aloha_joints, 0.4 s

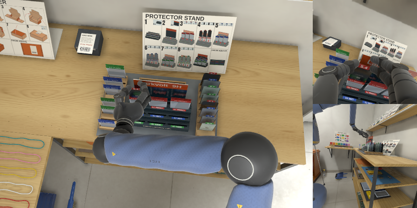R joints 126 7 -127 107 -73 -37 -84, 930 -27 1133, 88 -22 -42, -11 -96 27, 29, tips 0 -27 176, 15 24 177, -15 25 178. Torso joints 643. Base. Camera 447 -66 2200, 36 -3 -93, -10 -100 0
[2.193, 0.127, -2.222, 1.865, -1.281, -0.637, -1.459, 0.19, 0.000, -0.027, 0.176, 0.015, 0.024, 0.177, -0.015, 0.025, 0.178, 0.643, 0.000, 0.000, 0.000]

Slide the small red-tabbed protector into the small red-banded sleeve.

[2.135, 0.100, -2.259, 1.867, -1.283, -0.694, -1.402, 0.17, 0.000, -0.025, 0.175, 0.015, 0.024, 0.178, -0.015, 0.022, 0.177, 0.644, 0.000, 0.000, 0.000]
